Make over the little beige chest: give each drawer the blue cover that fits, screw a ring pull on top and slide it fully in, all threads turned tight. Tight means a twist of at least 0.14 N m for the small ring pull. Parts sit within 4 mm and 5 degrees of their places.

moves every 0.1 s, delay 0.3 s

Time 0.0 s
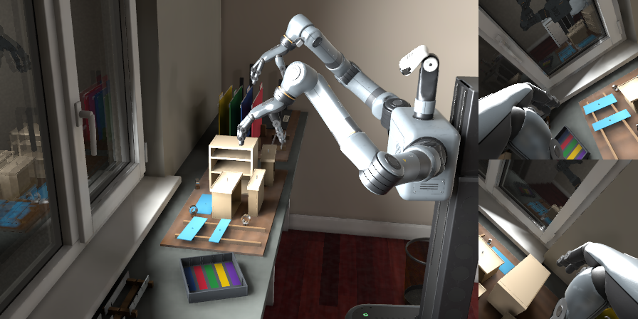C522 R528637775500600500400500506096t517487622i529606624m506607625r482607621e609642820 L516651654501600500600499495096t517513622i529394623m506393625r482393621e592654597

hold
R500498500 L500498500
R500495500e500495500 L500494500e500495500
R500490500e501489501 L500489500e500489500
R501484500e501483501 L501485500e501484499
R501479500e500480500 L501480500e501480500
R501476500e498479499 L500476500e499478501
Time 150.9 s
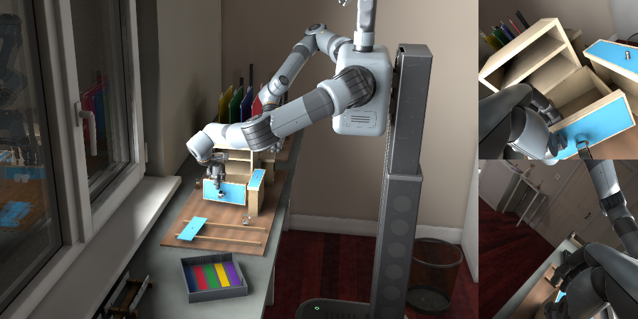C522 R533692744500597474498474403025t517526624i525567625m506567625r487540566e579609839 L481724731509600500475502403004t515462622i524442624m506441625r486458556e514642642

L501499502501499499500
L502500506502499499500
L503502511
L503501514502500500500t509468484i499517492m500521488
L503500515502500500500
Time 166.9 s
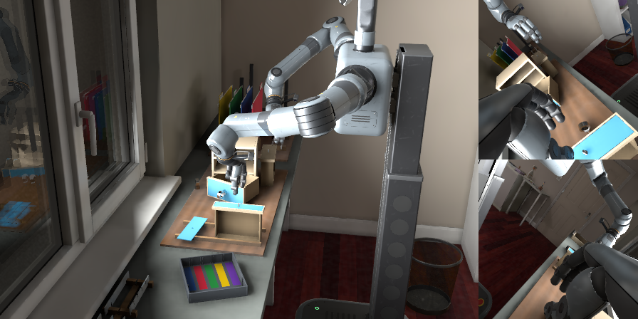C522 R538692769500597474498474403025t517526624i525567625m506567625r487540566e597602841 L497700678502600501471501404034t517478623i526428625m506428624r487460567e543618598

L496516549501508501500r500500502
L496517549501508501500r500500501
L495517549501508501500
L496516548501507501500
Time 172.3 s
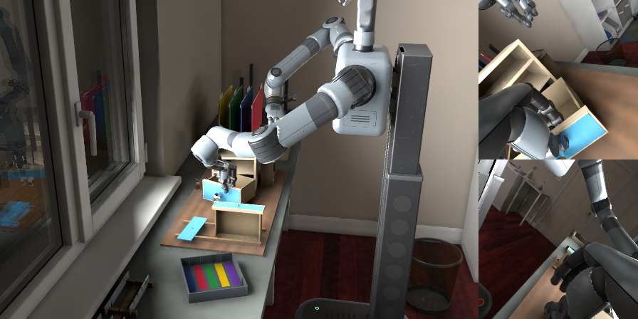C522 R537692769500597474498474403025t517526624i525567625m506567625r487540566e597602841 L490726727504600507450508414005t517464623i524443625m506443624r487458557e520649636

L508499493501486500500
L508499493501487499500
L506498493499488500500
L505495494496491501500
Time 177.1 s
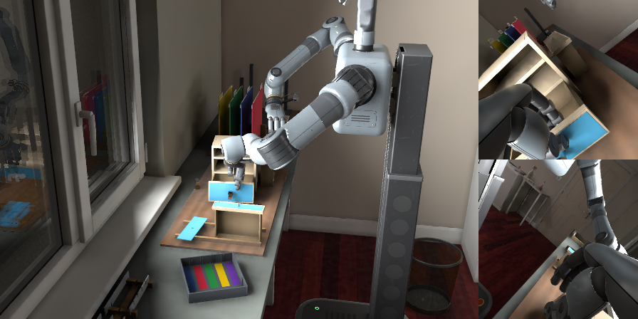C522 R537692769500597474498474403025t517526624i525567625m506567625r487540566e597602841 L498725731496600506490505401004t517464623i524443625m506443625r486457557e526648626

L502501513
L502501513502500500500
L501501513
L501500512502500500500
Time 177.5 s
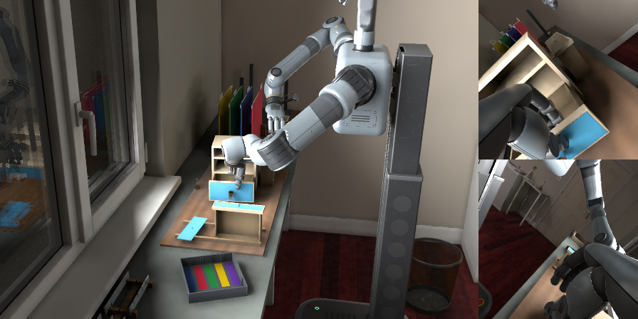C522 R537692769500597474498474403025t517526624i525567625m506567625r487540566e597602841 L499725735496600508491508401004t517464623i524443625m506443625r486457557e526651628

L500499507
hold
L500499500
hold
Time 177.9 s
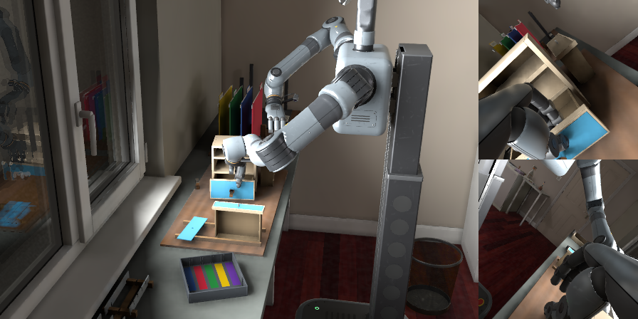C522 R537692769500597474498474403025t517526624i525567625m506567625r487540566e597602841 L499726739497599510491510401004t517464623i524443625m506443625r486457557e525652631

L501500500500500500500t504475489i499516493m500514492
Lt501491497i500505498m500505498
Lt500501500i500499500m500499500
Lt500501500i500499500m500499500
Lt500501500i500499500m500498500
Lt500501500i500498500m500498500
Lt500505500i501494500m500494500r500501501
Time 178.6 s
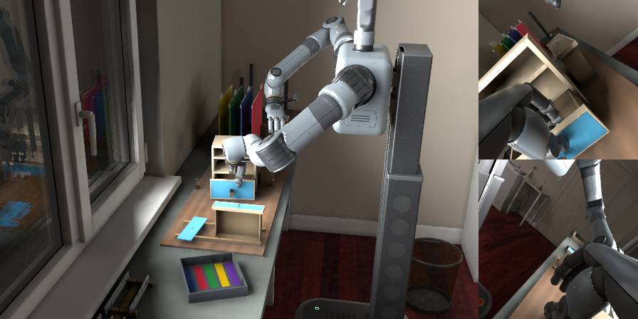C522 R537692769500597474498474403025t517526624i525567625m506567625r487540566e597602841 L500726740497599510491510401008t517466623i525441625m506441625r486457557e525653631

Lt500507500i501493500m500494500r500501505
Li500495500r500503507
Lt500502501r500502507
Lr500501505
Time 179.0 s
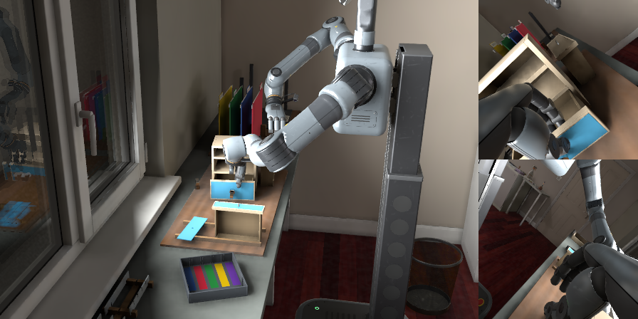C522 R537692769500597474498474403025t517526624i525567625m506567625r487540566e597602841 L500726740497599511491510401013t517468623i525439625m506439625r486457557e525653631

hold
hold
Lr500500501
hold
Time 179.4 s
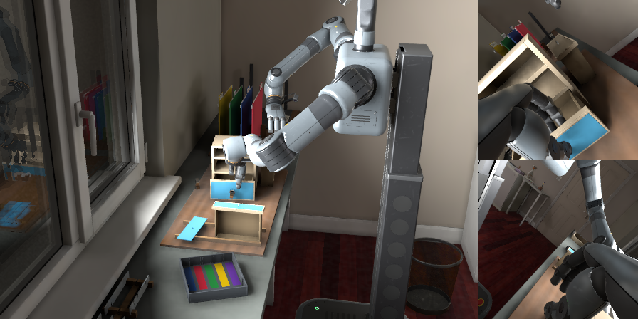C522 R537692769500597474498474403025t517526624i525567625m506567625r487540566e597602841 L500726740497599510491510401023t517473624i525434625m506434625r487460565e525653631

L500498500t500501500i500499500m500498500
L500489499t500507500i501493500m500493500
L500480497t500509500i501491500m500491500
L500478496
L500481494
L496492487499500499500
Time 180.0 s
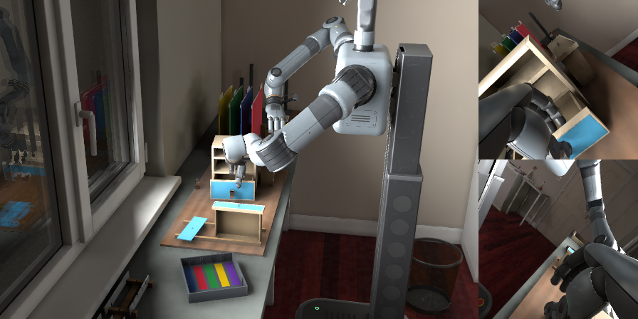C522 R537692769500597474498474403025t517526624i525567625m506567625r487540566e597602841 L499722739496599511491510401030t517476624i526430625m506430625r487460567e525651630

L493504478
L492510467498500498500
L492513461498500498500
L491521465499500498500
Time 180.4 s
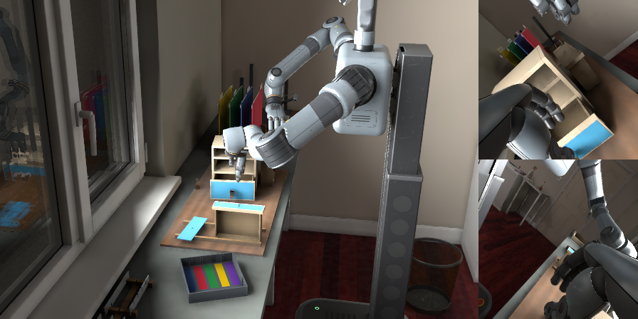C522 R537692769500597474498474403025t517526624i525567625m506567625r487540566e597602841 L498717735497599510491509401040t517481624i526425625m506425625r487460567e525647625

L490529474499499498500
L490529483
L491523489
L495513494
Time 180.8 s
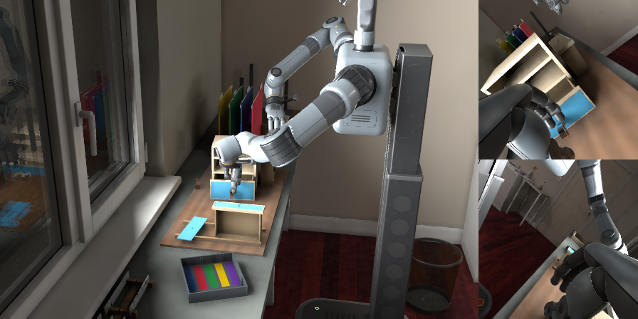C522 R538692769500597474498474403025t517526624i525567625m506567625r487540566e597602841 L495725720500600508492508401040t517481624i526425625m506425625r487460567e528645620

L499503498
hold
hold
L501500507500499500500
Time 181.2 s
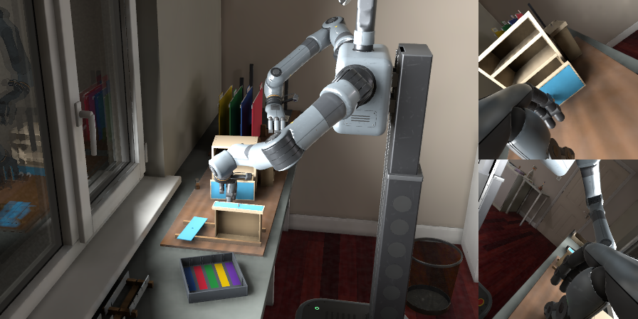C522 R537692769500597474498474403025t517526624i525567625m506567625r487540566e597602841 L492733715501600507492507401040t517481624i526425625m506425625r487460567e529647620

L503501514
L503500516500499500500
L503500516m500498500
L502501516e494502510
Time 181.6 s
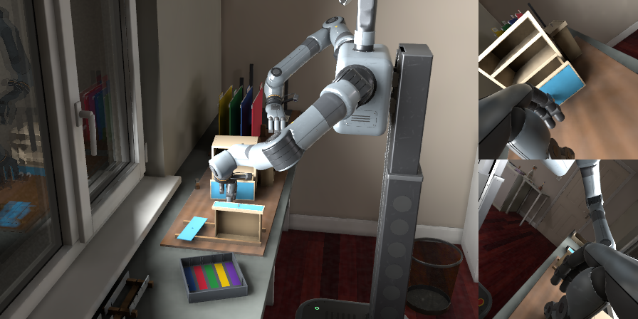C522 R537692769500597474498474403025t517526624i525567625m506567625r487540566e597602841 L492733717501600507493507401040t517481624i526425625m506425625r487460567e528648622

L502501515m500496500
L502501516
L502501516
L502501515m500497501
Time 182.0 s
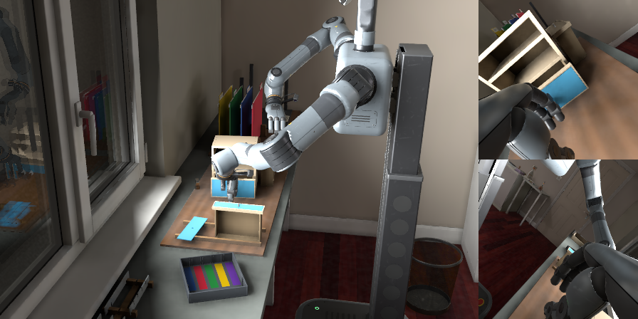C522 R538692769500597474498474403025t517526624i525567625m506567625r487540566e596602841 L493732724500600508494508400039t517481624i526425625m506427624r487460567e526649626

L501501512499500500500
L501501510
L502501507
L502501507
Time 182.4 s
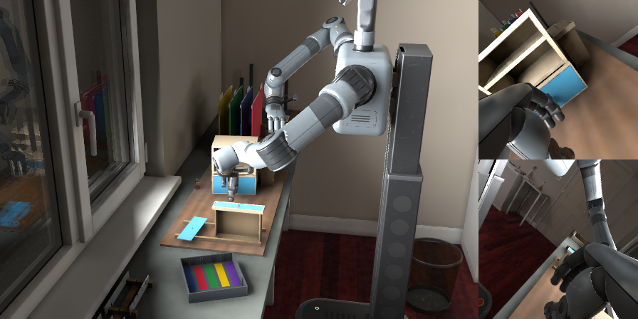C522 R537692769500597474498474403025t517526624i525567625m506567625r487540566e597602841 L493732730500600508494508400041t516481624i526425625m506425624r487460567e525651630

L502502508m500494501
Lm500492501
Lm500493501
L502502502
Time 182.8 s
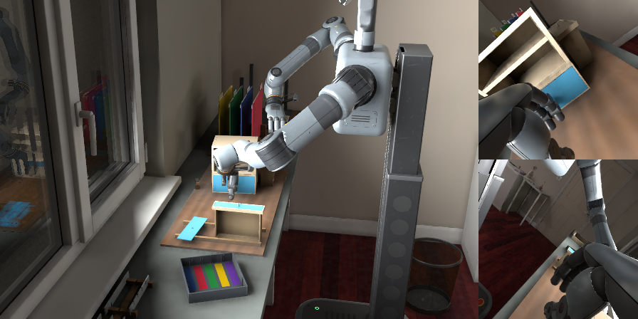C522 R537692768500597474498474403025t517526624i525567625m506567625r487540566e596602841 L493732732500600508494508400038t516482624i526425625m506429624r487460567e524652631

Li500495500
R500500502500499500500t500497500i500503500m500503500 L502502500i501494500
R500502507501494500500t500492500i501508500m500509500 L502502493m500498500
R499504512502488500500t500486500i501513500m500514500 L502501484i501494500m500499500
R500505516503482501500t500483500i502516500m500517500 L504497474500502500500i500496501m500501500
